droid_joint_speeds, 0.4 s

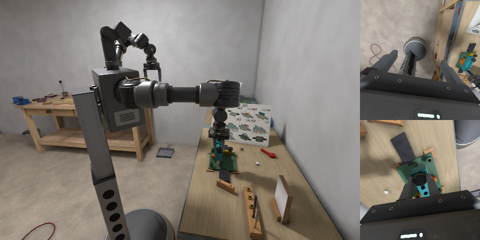R joints 91 43 -111 104 -71 -5 111, 493 -326 148, 0 -2 -100, -62 78 -2, 32. L joints 149 41 -112 133 -73 44 -144, 359 259 488, 0 0 -100, 57 -82 0, 110. Torso joints 887. Base. Camera -112 -998 691, 44 82 -37, 87 -49 -5

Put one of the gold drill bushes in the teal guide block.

[-0.05, 0.00, 0.08, -0.01, -0.06, -0.02, 0.70, 1.00, 0.00, 0.00, 0.00, 0.00, 0.00, 0.00, 0.00, 0.00, 0.001, 0.000, 0.000, 0.000]
